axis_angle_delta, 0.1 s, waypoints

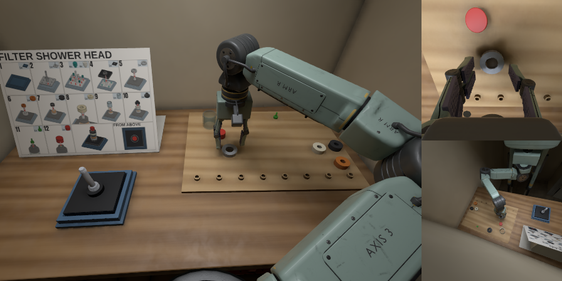R 665 -83 58, -1 0 -100, -3 -100 0, 58. Base. Head -3 43. Camera 239 -4 464, 72 -4 -69, -5 -100 0

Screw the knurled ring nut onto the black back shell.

position: 0.0 0.0 -0.9; rotation: -0.74 -0.67 0.00 0.3
base: -0.1 0.0 0.0
head: 0.7 -0.6
